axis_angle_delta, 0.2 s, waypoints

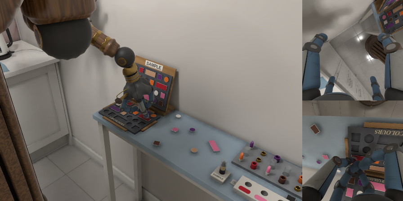R 504 -220 55, 16 -24 -96, 84 54 0, 7, tips 0 -10 178, 34 0 132, 0 17 178, 17 0 149. L 642 258 329, 0 0 -100, 0 -100 0, 195, tips 0 110 179, 110 0 179, 0 -110 179, -110 0 179. Base. Camera -353 -693 709, 76 39 -52, 46 -89 0

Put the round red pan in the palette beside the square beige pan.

right position: -0.5 4.4 -0.1; rotation: -0.06 0.09 -0.99 1.2; gripper: 0.0; thumb: 0.0 0.7 -0.4; index: 0.0 0.0 0.0; middle: 0.0 -0.9 -0.5; ring: 0.0 0.0 0.0
left position: 0.0 0.0 0.0; rotation: 0.71 -0.66 0.24 0.1
base: 0.0 0.0 0.0
